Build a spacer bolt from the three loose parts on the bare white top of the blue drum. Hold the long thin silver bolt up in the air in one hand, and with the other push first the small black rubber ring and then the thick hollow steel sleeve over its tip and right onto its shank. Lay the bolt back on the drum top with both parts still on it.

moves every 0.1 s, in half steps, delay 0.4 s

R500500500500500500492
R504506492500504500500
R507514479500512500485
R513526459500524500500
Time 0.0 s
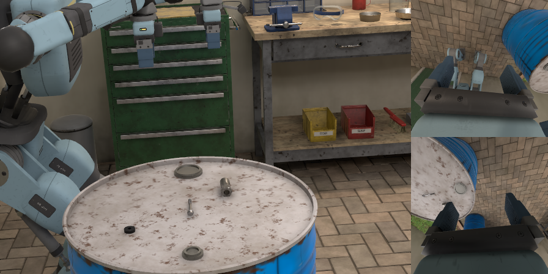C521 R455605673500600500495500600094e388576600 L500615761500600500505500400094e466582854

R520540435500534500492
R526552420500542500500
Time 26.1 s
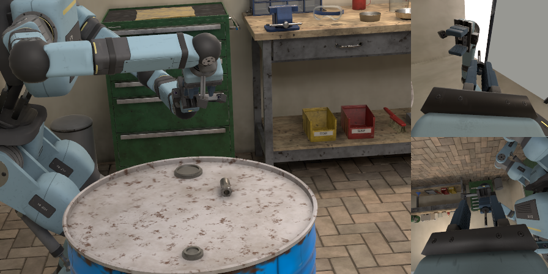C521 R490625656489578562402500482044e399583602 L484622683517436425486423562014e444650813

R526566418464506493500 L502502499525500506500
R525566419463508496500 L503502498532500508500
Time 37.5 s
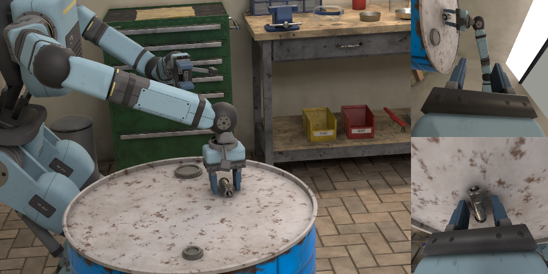C521 R503672610500600500402500480046e410588606 L480624700522500402501400500050e447653838

R500424500
R500430500
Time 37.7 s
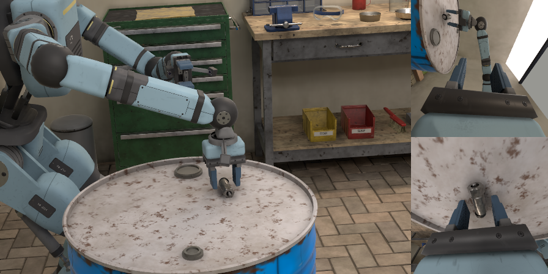C521 R503668610500600500402500480046e409588606 L480624700522500402501400500050e447653838

R500448500
R500468500
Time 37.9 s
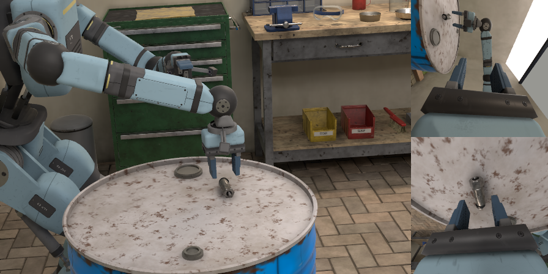C521 R503660610500600500402500480046e407586605 L480624700522500402500400500050e447653838

R500486500
hold
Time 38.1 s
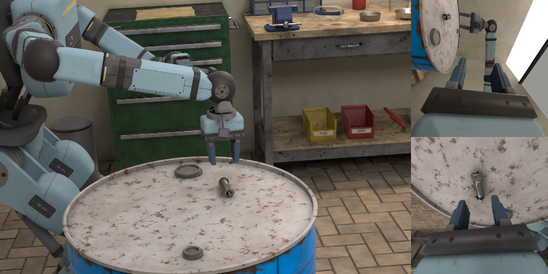C521 R503651610500600500402500480046e406584604 L480624700522500402501400500050e447653838

R500500500
hold
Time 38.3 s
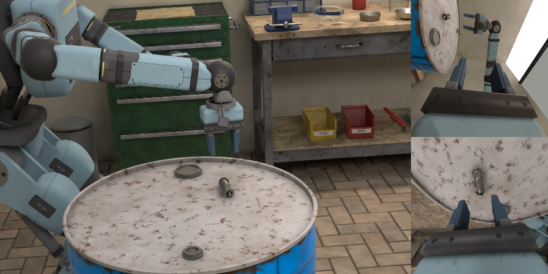C521 R503646610500600500402500480046e404583604 L480624700522500402500400500050e447653838

hold
hold
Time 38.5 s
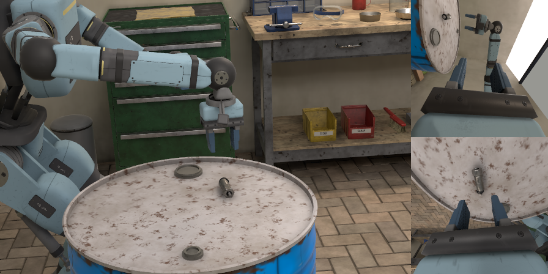C521 R503645610500600500402500480046e404583604 L480624700522500402501400500050e447653838

hold
hold
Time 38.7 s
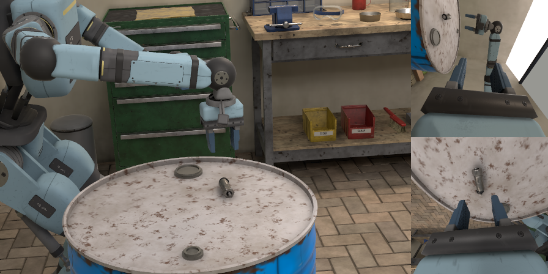C521 R503645610500600500402500480046e404583604 L480624700522500402501400500050e447653838

hold
hold
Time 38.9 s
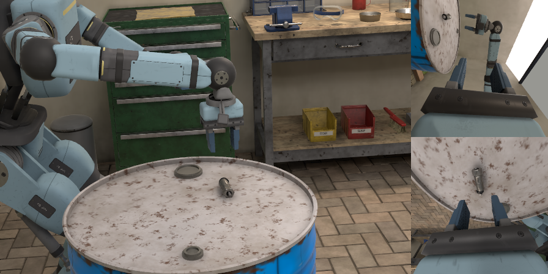C521 R503645610500600500402500480046e404583604 L480624700522500402501400500050e447653838

hold
hold
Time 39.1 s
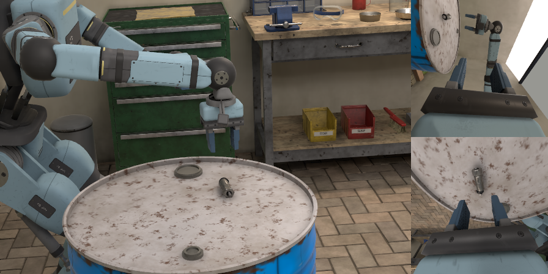C521 R503645610500600500402500480046e404583604 L480624700522500402501400500050e447653838

done
